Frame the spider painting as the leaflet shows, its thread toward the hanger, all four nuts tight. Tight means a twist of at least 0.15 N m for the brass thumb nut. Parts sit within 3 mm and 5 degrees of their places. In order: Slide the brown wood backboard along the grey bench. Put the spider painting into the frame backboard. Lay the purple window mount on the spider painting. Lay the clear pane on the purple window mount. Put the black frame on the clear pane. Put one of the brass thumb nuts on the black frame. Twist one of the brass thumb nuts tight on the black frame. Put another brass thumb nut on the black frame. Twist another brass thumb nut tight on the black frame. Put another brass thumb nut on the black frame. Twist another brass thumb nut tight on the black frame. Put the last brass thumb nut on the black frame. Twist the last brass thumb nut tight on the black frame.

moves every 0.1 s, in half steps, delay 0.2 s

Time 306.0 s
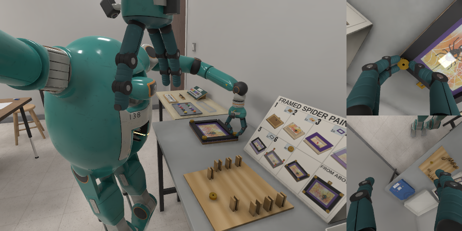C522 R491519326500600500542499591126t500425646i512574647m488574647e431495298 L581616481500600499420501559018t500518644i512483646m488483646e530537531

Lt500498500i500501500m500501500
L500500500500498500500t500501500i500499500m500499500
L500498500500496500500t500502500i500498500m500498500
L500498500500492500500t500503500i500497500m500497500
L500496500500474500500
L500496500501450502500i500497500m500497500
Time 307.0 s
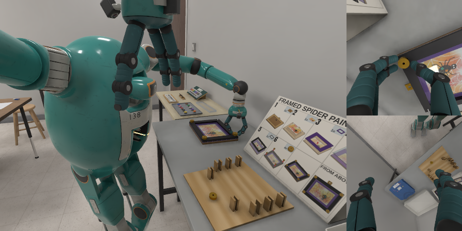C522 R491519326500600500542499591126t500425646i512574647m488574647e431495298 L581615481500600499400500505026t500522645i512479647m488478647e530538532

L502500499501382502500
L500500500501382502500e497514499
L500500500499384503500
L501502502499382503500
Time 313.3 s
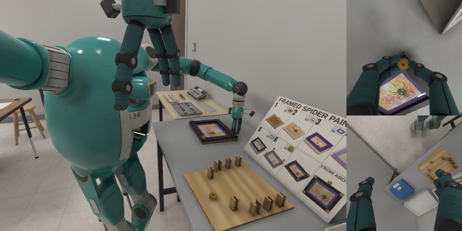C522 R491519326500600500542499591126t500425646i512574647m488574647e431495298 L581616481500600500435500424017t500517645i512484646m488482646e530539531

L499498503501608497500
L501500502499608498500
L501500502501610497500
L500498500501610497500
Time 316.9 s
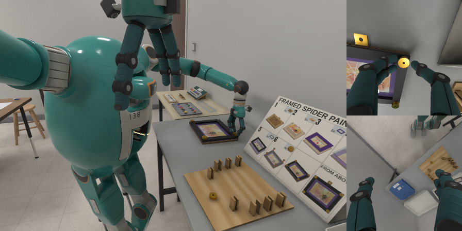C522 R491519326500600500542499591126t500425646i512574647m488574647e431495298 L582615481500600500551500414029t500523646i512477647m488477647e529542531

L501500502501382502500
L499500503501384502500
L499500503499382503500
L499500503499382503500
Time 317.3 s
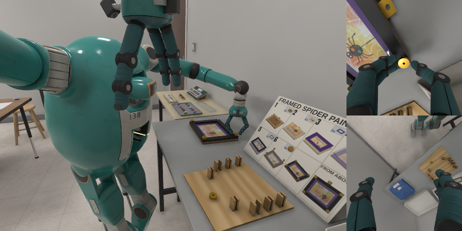C522 R491519326500600500542499591126t500425646i512574647m488574647e431495298 L582615481500600500599500484029t500523646i512477647m488477647e528544531

L499500503499382503500
L498500501499384503500
L498500501499382503500
L498500501501382502500
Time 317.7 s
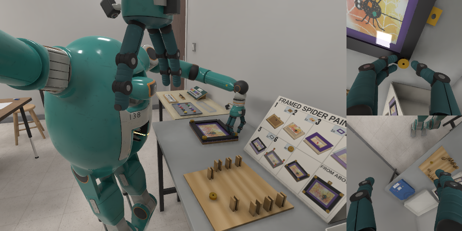C522 R491519326500600500542499591126t500425646i512574647m488574647e431495298 L582615482500600499576501565029t500523646i512477647m488477647e527546531

L497502499501384502500
L497504499499384503500
L497504499499384503500
L499504498499390503500
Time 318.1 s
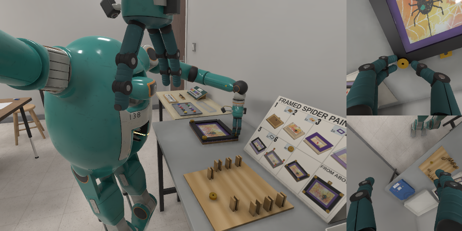C522 R491519326500600500542499591126t500425646i512574647m488574647e431495298 L581615482500600499499501600029t500523646i512477647m488477647e526549531

L499504498500430500500
L500502500500474500500
hold
hold
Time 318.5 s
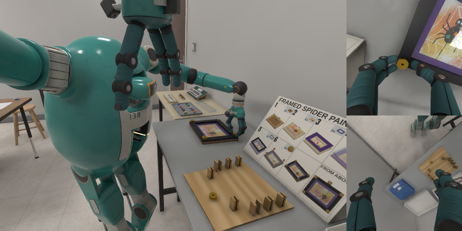C522 R491519326500600500542499591126t500425646i512574647m488574647e431495298 L581616481501600499448501586029t500523646i512477647m488477647e525552531

Lt500498499i500502499m500501499
L498500501t500494498i500505499m500504499
Lt500495500i500505500m500504500
hold
Lt500497501i500504500m500498500
Lt500501500i500501500m500501500
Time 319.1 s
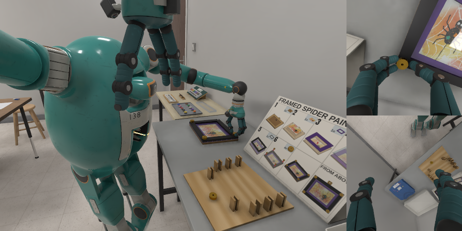C522 R491519326500600500542499591126t500425646i512574647m488574647e431495298 L581616481501600499449501586021t500519645i512481646m488479646e525552531

Lt500497499i500503499m500504499
Lt500494497i500505498m500507498
L501502502500516500500t500497499i500503499m500504499
L501500502500540500500t500497499i500504499m500505499
L501500502501568497500t500496499i500505499m500505499
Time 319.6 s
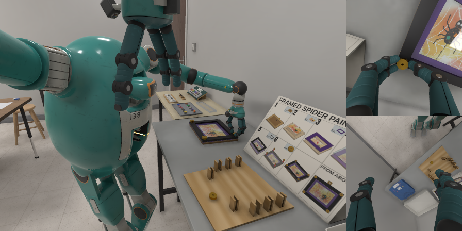C522 R491519326500600500542499591126t500425646i512574647m488574647e431496298 L581616481500600499453501588018t500516644i512482646m488480646e525551531

L501500502501592497500t500494498i500506498m500506499
L501500502501604497500m500505499
L500500500501608497500
L500500500501610497500t500494498i500506498m500506498
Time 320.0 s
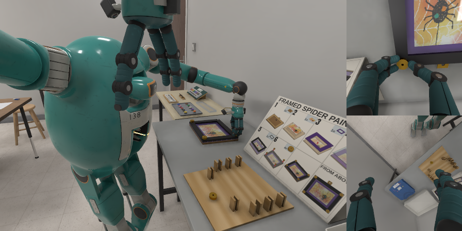C522 R491519326500600500542499591126t500425646i512574647m488574647e431495298 L581616482501600499512501599018t500516645i512483646m488481646e526549532

L502500499502610499500t500492497i500507498m500507498
L502500499502610496500t500495498i500505498m500505498
L501500497501608497500t500493497i500506498m500505498
L499500498501610497500t500492497m500506498
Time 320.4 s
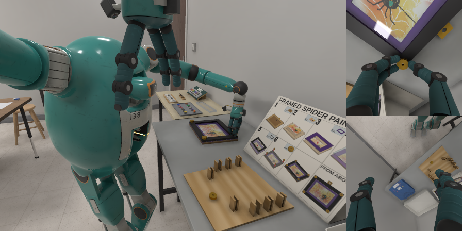C522 R491519326500600500542499591126t500425646i512574647m488574647e431495298 L582616482501600499581500559017t500516645i512483646m488481646e527546532

L499500498501608497500t500490496i500506498
L499500498501608497500t500491497m500505499
L499500498501608497500m500506498
L499500498501610497500
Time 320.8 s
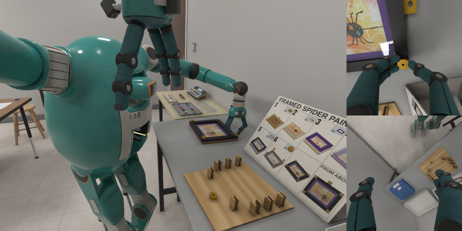C522 R491519326500600500542499591126t500425646i512574647m488574647e431495298 L582616481501600499599499483017t500517645i512484646m488482646e528544531

L499500498501610497500t500490496
L500500500501610497500
L500500500501608497500
L498500501501608497500
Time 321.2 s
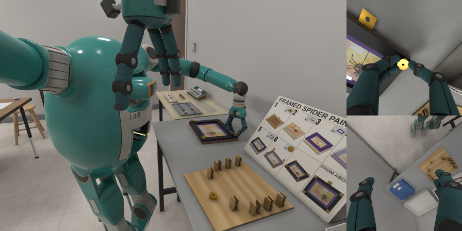C522 R491519326500600500542499591126t500425646i512574647m488574647e431495298 L582616481501600499555499417017t500517645i512484646m488482646e529542531

L498500501501610497500
L498500501501610497500
L500498500501608497500
L500500500501608497500
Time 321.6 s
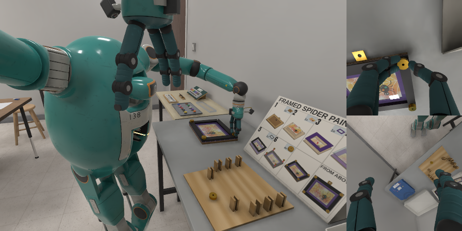C522 R491519326500600500542499591126t500425646i512574647m488574647e431495298 L581616481501600499478499403017t500517645i512484646m488482646e529540531

L500500500501610497500
L500498500501610497500t500492497i500505499m500504499
L501498502501608497500t500491497m500505499
L501500502501610497500t500493498i500503500m500503500
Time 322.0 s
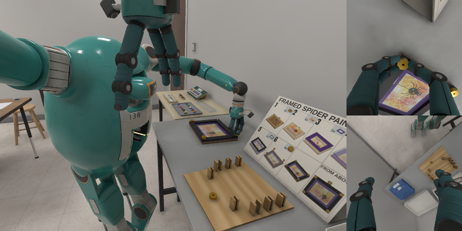C522 R491519326500600500542499591126t500425646i512574647m488574647e431495298 L581616481500600499414500449017t500517645i512484646m488482646e530538531

L500500500501610497500t500492497i500505498m500504499
L500500500501608497500t500491497i500506498m500505499
L500500500499608498500t500490496i500507498m500506498
L502500499499584498500i500506498
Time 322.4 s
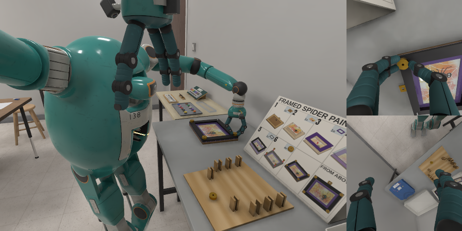C522 R491519326500600500542499591126t500425646i512574647m488574647e431495298 L581616481501600499404501527017t500517645i512484646m488481646e530537532

L502500499500542500500
Lm500506498
Lt500494498i500504499m500504499
hold
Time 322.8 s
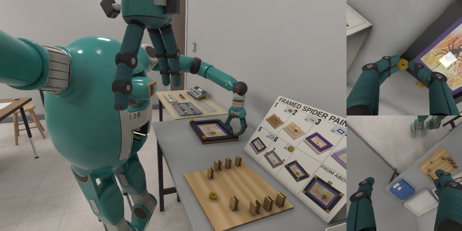C522 R491519326500600500542499591126t500425646i512574647m488574647e431495298 L581616481500600499421501562017t500517645i512484646m488482646e530537531

Lt500497499i500502499m500502499
L500500500500498500500t500499500i500501500m500501500
L500500500500496500500t500501500i500499500m500499500
L500500500500496500500t500502500i500497500m500497500
L500498500500484500500t500503500i500496500m500496500
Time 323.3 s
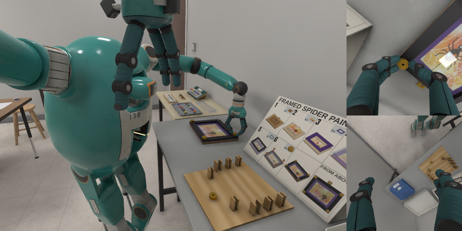C522 R491519326500600500542499591126t500425646i512574647m488574647e431495298 L581616481500600499420501560019t500518645i512483647m488481646e530537531

L500498500500464500500
L500498500501436502500m500499500
L500496500499406503500t500502500i500498500
L499496498499388503500t500502500
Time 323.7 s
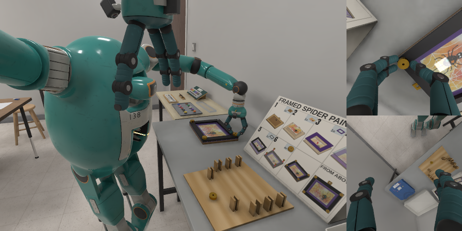C522 R491519326500600500542499591126t500425646i512574647m488574647e431495298 L581616481500600499407501537026t500521645i512479647m488478646e530537531

L499498498500384504500t500502500
L502500499500384504500
L502500499501382502500
L502500499501382502500
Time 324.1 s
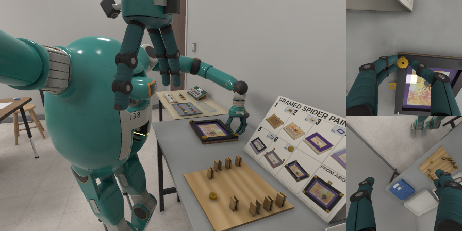C522 R491519326500600500542499591126t500425646i512574647m488574647e431495298 L581615481500600499411499455028t500523645i512478647m488478646e530538531

L500502500499382503500
L501502502499384503500
L503500501499384503500
L503498501499382503500
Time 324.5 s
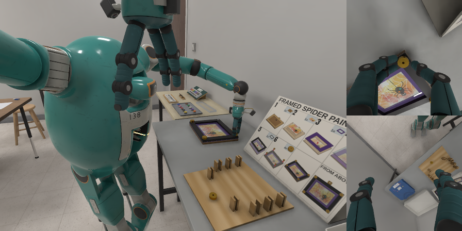C522 R491519326500600500542499591126t500425646i512574647m488574647e431495298 L581615481500600499477499403028t500523645i512478647m488478646e530540531

L501500502500382504500
L501500502500382504500
L501502502499384503500
L501500502501382502500
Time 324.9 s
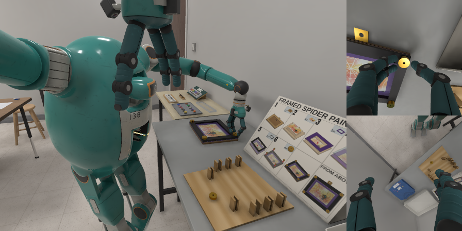C522 R491519326500600500542499591126t500425646i512574647m488574647e431495298 L582615481499600499559499420028t500523645i512478647m488478646e529541531

L499500503502382503500
L499500503499384503500
L499500503499384503500e492516502
L498500501499382503500
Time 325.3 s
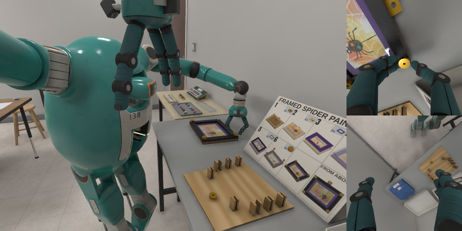C522 R491519326500600500542499591126t500425646i512574647m488574647e431495298 L582615481500600498600500494028t500523645i512478647m488478646e528543532

L498500501500382504500
L498500501500382504500
L498500501499382503500
L498502501499384503500
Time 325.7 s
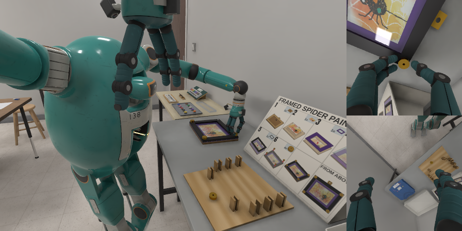C522 R491519326500600500542499591126t500425646i512574647m488574647e431495298 L582615482500600498569502572028t500523645i512478647m488478646e527546532

L497502499499384503500
L497504499500382504500
L497506499500382504500
L500504500501408502500
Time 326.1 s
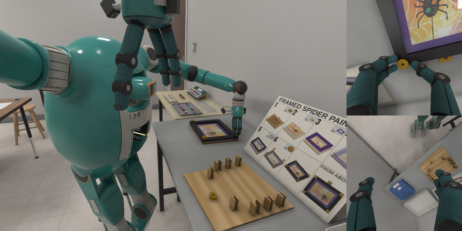C522 R491519326500600500542499591126t500425646i512574647m488574647e431495298 L581616482500600498489502599028t500523645i512478647m488478646e526549532

L499500498500456500500
hold
hold
hold
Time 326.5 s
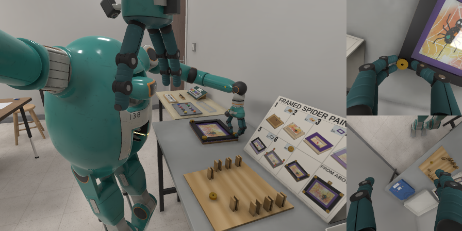C522 R491519326500600500542499591126t500425646i512574647m488574647e431495298 L581616481501600498450502586028t500523645i512478647m488478646e525550532

hold
L501502502
hold
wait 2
L501502502497500499500t500498500i500502500m500501500
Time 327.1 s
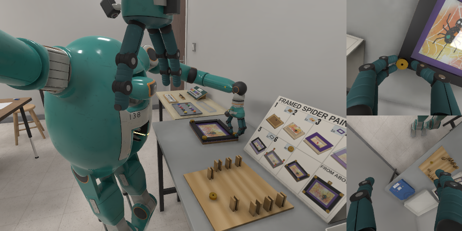C522 R491519326500600500542499591126t500425646i512574647m488574647e431495298 L581616482501600498450502587028t500523645i512478647m488478646e525550532

Lt500493498i500505498m500504499
Lt500486495i500511496m500510497
L501500502499500498500t500480491i500517494m500516494
L501500502t500482491i500517494m500517494
Lt500482492i500516494m500517494
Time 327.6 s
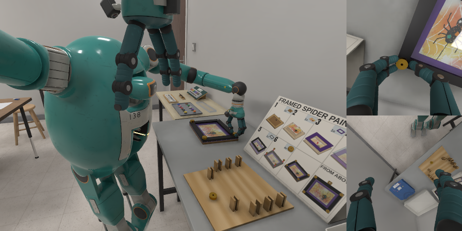C522 R491519326500600500542499591126t500425646i512574647m488574647e431495298 L581617482501600497450503587018t500516643i512482645m488480646e525550532

hold
hold
L500498500500524500500i500516494
L501500502500550500500
L503500501501574497500
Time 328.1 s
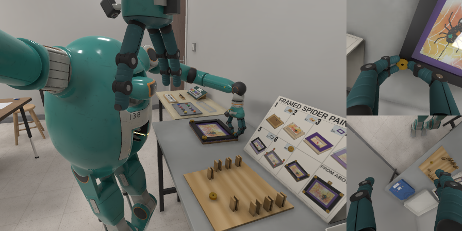C522 R491519326500600500542499591126t500425646i512574647m488574647e431495298 L581617482502600497452504587016t500515643i512483645m488482645e525550532

L503500501501590497500
L503498501501598497500
L503500501501598497500
L503500498501598497500
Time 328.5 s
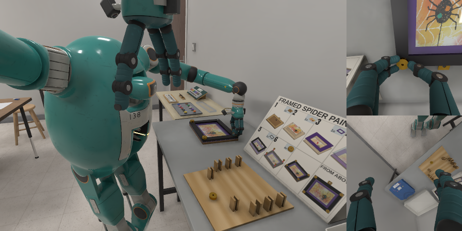C522 R491519326500600500542500591126t500425646i512574647m488574647e431495298 L582617482500600497507503600016t500515643i512483645m488482645e526548532

L503498498501600497500
L503498498501600497500
L502500496501598497500
L502500496501598497500
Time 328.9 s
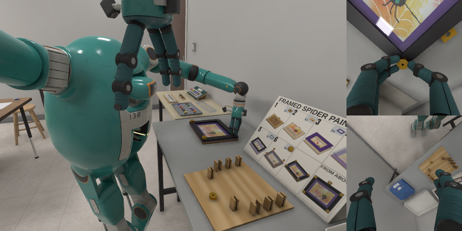C522 R491519326500600500542500591126t500425646i512574647m488574647e431495298 L582617482499600497572503569016t500515643i512483645m488482645e528546531

L502498496501598497500
L501498497500598496500
L500498496500596496500
L501500497501580497500
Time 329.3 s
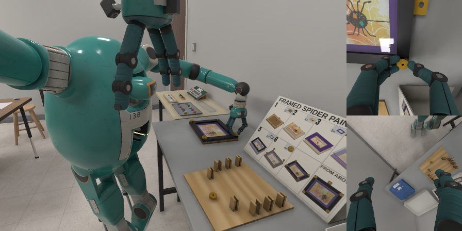C522 R491519326500600500542500591126t500425646i512574647m488574647e431495298 L583617481498600499600502504016t500515643i512483645m488482645e529544530

L501500497501562497500
L501498497501554497500
L501498497499552498500
L501500497500550500500
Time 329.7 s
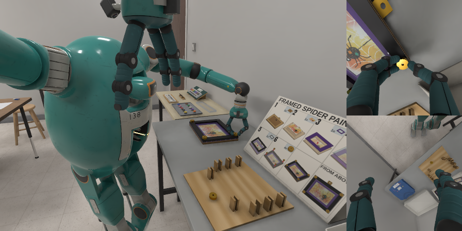C522 R491519326500600500542499591126t500425646i512574647m488574647e431495298 L583617481499600500587501450016t500516643i512483645m488482645e529543530

L499500498502550499500
L499498498501552497500
L499498498499552498500
L499500498499552498500
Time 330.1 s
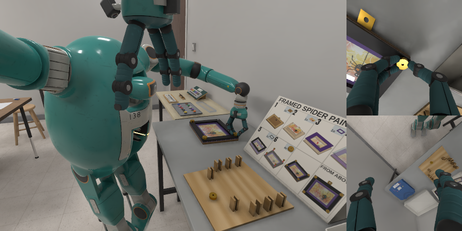C522 R491519326500600500542500591126t500425646i512574647m488574647e431495298 L583617481500600501562501421016t500516643i512483645m488483645e530542530

L499500498499550498500
L499498498499550498500
L498498497502552499500
L499500498502552499500
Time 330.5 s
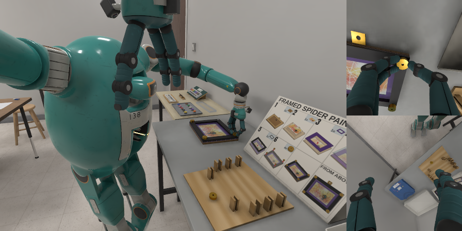C522 R491519326500600500542499591126t500425646i512574647m488574647e431495298 L582617480500600500528500404016t500516643i512483645m488482645e530541530

L497500499499550498500
L498498501499550498500
L498498501500550500500
L497498499500552500500
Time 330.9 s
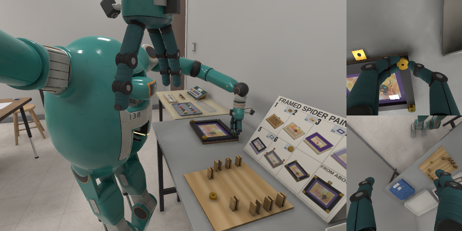C522 R491519326500600500542499591126t500425646i512574647m488574647e431495298 L582617480501600500490500400016t500516644i512483645m488483645e530540530

L497500499501552497500
L497500499501552497500
L498498501500550500500
L498498501500550500500
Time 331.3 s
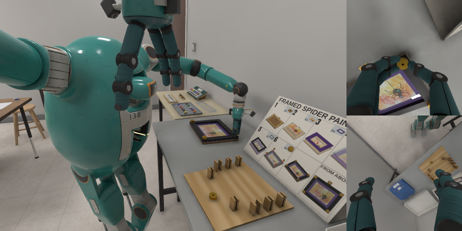C522 R491519326500600500542500591126t500425646i512574647m488574647e431495298 L582617480502600500453501412016t500516644i512483645m488483645e530539531

L498498501499552498500
L498498501499552498500
L499498503502552499500
L499498503502550499500
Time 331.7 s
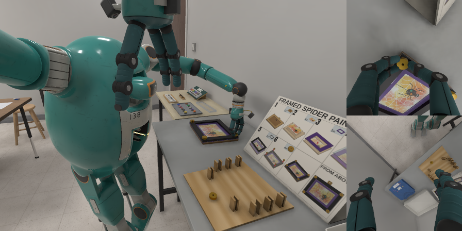C522 R491519326500600500542499591126t500425646i512574647m488574647e431495298 L581617480502600499423501436016t500516644i512483645m488483645e530538531

L499498503499550498500t500481491m500514495
L498498501499552498500
L498498501501552497500
L498498501502550499500
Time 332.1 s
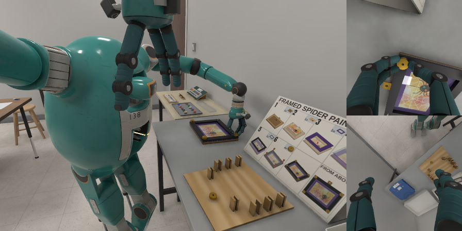C522 R491519326500600500542499591126t500425646i512574647m488574647e431495298 L581617481503600499405502469016t500516644i512483645m488483645e530537532

L499498503500550500500
L499498503500552500500
L499500503501552497500
L501498502501550497500
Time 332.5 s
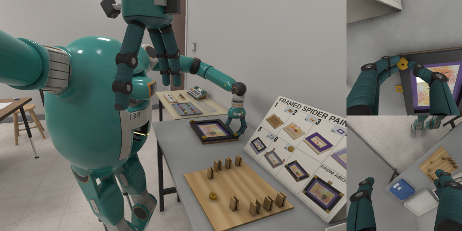C522 R491519326500600500542499591126t500425646i512574647m488574647e431495298 L581617481502600498400502507016t500515643i512483645m488482646e529537532

L501498502500546500500
L501498502500530500500
L500498500
hold
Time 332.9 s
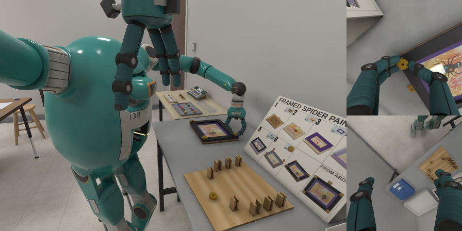C522 R491519326500600500542499591126t500425646i512574647m488574647e431495298 L581617481502600497409503541016t500515643i512483645m488482646e530536532

L500498500500500500500
Lt500486494i500512496m500511496
Lt500495498i500504499m500504499
Lt500501500i500499500m500499500
Lt500502500i500498500m500498500
Lt500502500i500498500m500498500
hold
L500500500500496500500
L499496498500474500500
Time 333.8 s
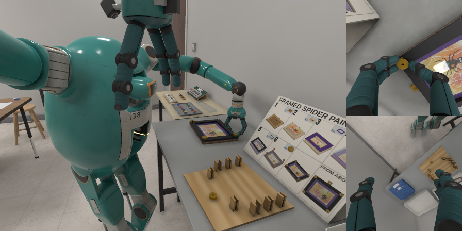C522 R491519326500600500542499591126t500425646i512574647m488574647e431495298 L581617481502600497410503543021t500518644i512480646m488480646e529536532

L499494498499446503500
L499494498499416503500
L499496498499396503500
L501498497499386503500t500502500i500499500
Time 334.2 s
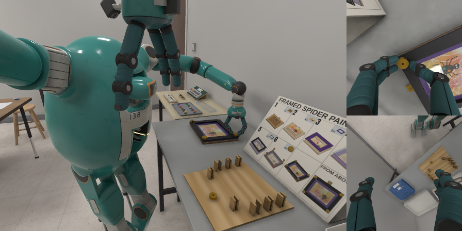C522 R491519326500600500542499591126t500425646i512574647m488574647e431495298 L581616481502600498401503516022t500519644i512480646m488479646e529536532

L502498496500384504500t500503501i500498500m500499500
L501500497500384504500t500504501
L502500499499384503500t500503501m500498500
L503502501499384503500i500499501
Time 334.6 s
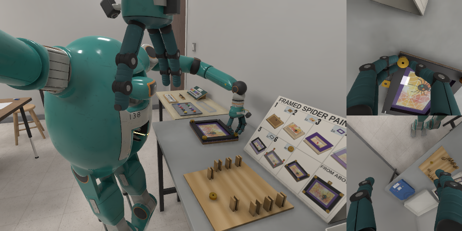C522 R491519326500600500542499591126t500425646i512574647m488574647e431495298 L581615480502600500422501437025t500521644i512479646m488479646e530538531

L503504501499384503500
L503506501500382504500
L504504500499390503500
L502502499499432503500
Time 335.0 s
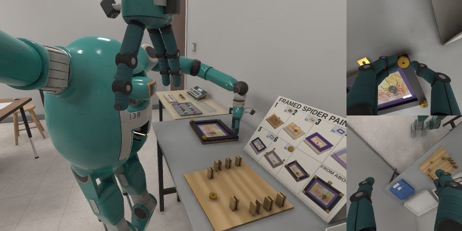C522 R491519326500600500542499591126t500425646i512574647m488574647e431495298 L582616481500600500497500400028t500523645i512478647m488477646e530540530

L500500500500476500500
hold
hold
L502502499t500499501i500501500m500502501
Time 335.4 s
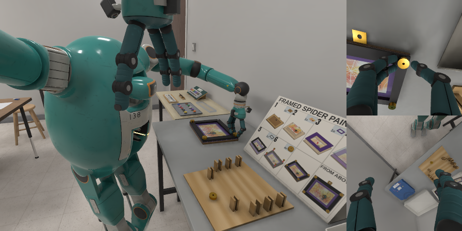C522 R491519326500600500542499591126t500425646i512574647m488574647e431495298 L582616480500600500538500407028t500523645i512478647m488477646e530541530

L501502497t500497500i500504499m500502500
L501502497t500498500m500502500
Lt500495500i500505500m500505500
Lt500495500i500504500
